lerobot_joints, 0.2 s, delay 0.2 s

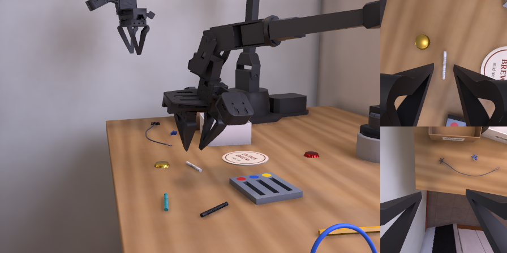R joints 0 -4 97 -1 87 -4, 395 -471 212, -1 -1 -100, -7 100 -1, 66. L joints 60 51 46 3 66 156, 371 -80 46, 11 -29 -95, -99 -15 -7, 29. Camera 620 605 250, -32 -92 -22, -94 34 -2
{"right_j1.pos": 0.4, "right_j2.pos": -4.3, "right_j3.pos": 97.3, "right_j4.pos": -0.8, "right_j5.pos": 87.4, "right_j6.pos": -3.6, "right_grip.pos": 100, "left_j1.pos": 59.6, "left_j2.pos": 50.7, "left_j3.pos": 45.5, "left_j4.pos": 3.1, "left_j5.pos": 65.7, "left_j6.pos": 156.5, "left_grip.pos": 44}

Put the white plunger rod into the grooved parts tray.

{"right_j1.pos": 0.4, "right_j2.pos": -4.3, "right_j3.pos": 97.3, "right_j4.pos": -0.8, "right_j5.pos": 87.4, "right_j6.pos": -3.6, "right_grip.pos": 100, "left_j1.pos": 59.6, "left_j2.pos": 51.7, "left_j3.pos": 47.6, "left_j4.pos": 2.8, "left_j5.pos": 62.7, "left_j6.pos": 156.5, "left_grip.pos": 31}
